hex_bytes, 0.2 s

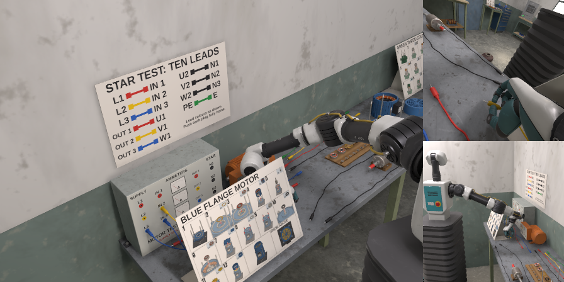R 188 966 1106, 12 96 25, 86 3 -51, 0, tips 18 36 106, 20 56 108, 7 46 62, -10 43 55, -22 42 50. Base. Camera 1004, -5 52 85, 100 9 0

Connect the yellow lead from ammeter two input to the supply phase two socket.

77B6A46AC8D87986D7FFF800800800800800800800800800800800800800800800800800800
